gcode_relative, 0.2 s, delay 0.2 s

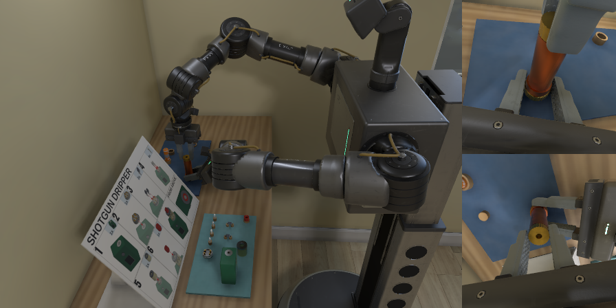R 604 -171 112, -1 0 -100, -99 15 1, 26. L 599 -171 28, 84 -28 -47, -32 -95 -1, 33. Base. Camera 363 850 854, 7 -81 -58, -100 -5 -4

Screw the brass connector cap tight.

T1 G91 G1 X-0.2 Y0.1 Z0.9 A-0.1 B0.1 C0.2 S37.3
T2 G91 G1 X0.0 Y0.0 Z0.0 A0.0 B0.0 C0.0 S47.4
